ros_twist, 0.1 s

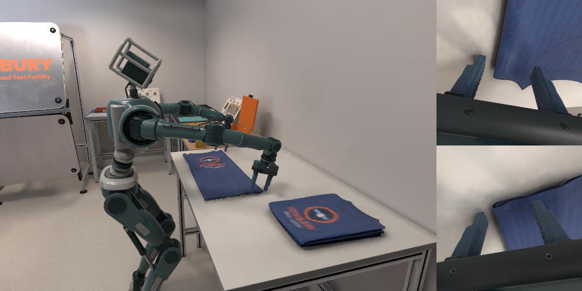R 554 -325 27, -28 0 -96, -96 1 28, 61. L 556 305 29, -27 1 -96, -96 0 27, 61. Base. Camera 42 -1416 581, 27 92 -28, 96 -28 -1

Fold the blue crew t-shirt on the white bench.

right_twist: {linear: {x: 0.036, y: -0.004, z: 0.012}, angular: {x: -0.01, y: -0.13, z: 0.00}}
right_gripper: {position: 0.061}
left_twist: {linear: {x: 0.036, y: 0.002, z: 0.002}, angular: {x: 0.00, y: -0.13, z: 0.00}}
left_gripper: {position: 0.061}
cmd_vel: {linear: {x: 0.000, y: 0.000}, angular: {z: 0.00}}
